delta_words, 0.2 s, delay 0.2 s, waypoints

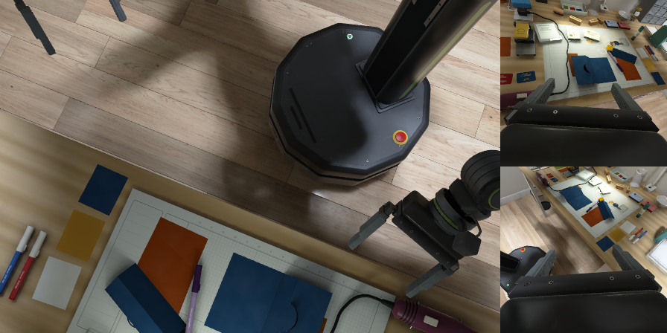R -260 686 355, 34 63 -69, -84 -12 -52, 110. L 212 771 -6, -58 59 -55, -76 -17 62, 110. Camera 953, 0 98 20, 100 0 0

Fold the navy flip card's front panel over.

R right 0 L left 65 down 55 near 21 tipnear 1 ccw 11 tipright 7
